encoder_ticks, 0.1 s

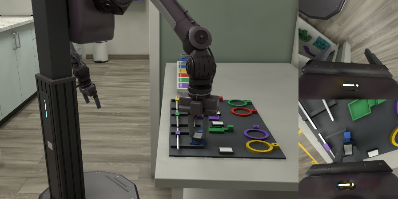R joints 45 123 -112 82 -30 30 -148, 0 -714 858, 0 0 -100, 48 -88 0, 30. L joints 40 65 -124 111 11 -43 96, 220 268 638, 30 0 -96, 0 100 0, 110. Torso joints 734. Base. Camera -734 -1353 1305, 61 72 -33, 76 -65 -1
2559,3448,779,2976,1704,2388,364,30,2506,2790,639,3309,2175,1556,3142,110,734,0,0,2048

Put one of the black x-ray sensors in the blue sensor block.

2563,3438,771,2967,1709,2389,366,26,2506,2790,639,3309,2175,1556,3142,110,734,0,0,2048
